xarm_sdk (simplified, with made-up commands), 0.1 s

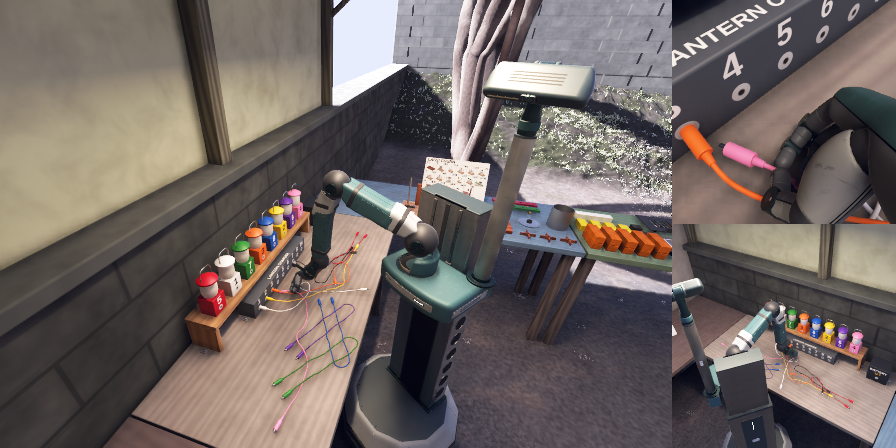R 344 -424 765, 64 4 -77, -40 -83 -38, 0, tips 17 36 106, 20 50 108, 6 44 69. Base. Camera 815 560 1752, -51 -70 -51, -82 58 2
arm.set_servo_cartesian([344.5, -424.5, 764.8, -153.8, -30.9, -39.9])
arm.set_gripper_position(0)
arm.move_thumb(17.4, 35.7, 105.8)
arm.move_index(20.0, 49.9, 107.6)
arm.move_middle(6.2, 43.5, 69.0)
base.move(0.0, 0.0, 0.0)

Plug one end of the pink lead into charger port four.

arm.set_servo_cartesian([343.9, -423.4, 771.1, -153.8, -30.9, -39.9])
arm.move_thumb(18.3, 38.4, 104.9)
arm.move_index(20.2, 46.4, 105.6)
arm.move_middle(6.1, 43.5, 66.1)
base.move(0.2, 0.0, 0.0)
